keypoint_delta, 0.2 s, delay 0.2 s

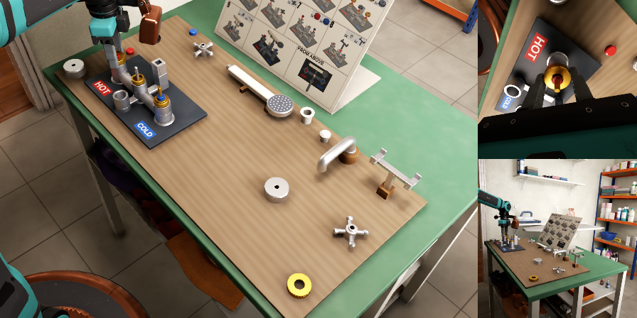R -281 703 877, 0 100 0, 3 0 100, 41. Camera 790, 1 78 63, 100 -1 0

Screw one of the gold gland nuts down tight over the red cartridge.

R500499500492501512509501490
